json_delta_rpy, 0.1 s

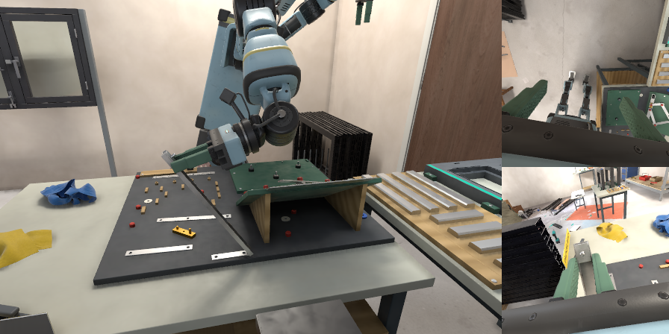R -64 -832 247, -92 -26 -30, -27 96 -1, 22. L 483 16 556, 0 0 -100, 0 -100 0, 110. Base. Camera 103 -1333 445, -6 92 -38, 100 6 0

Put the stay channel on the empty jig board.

{"right": {"position": {"x": -13.4, "y": -3.4, "z": -0.3}, "rotation": {"roll": -0.1, "pitch": 0.4, "yaw": 0.0}, "grip": 0.00}}
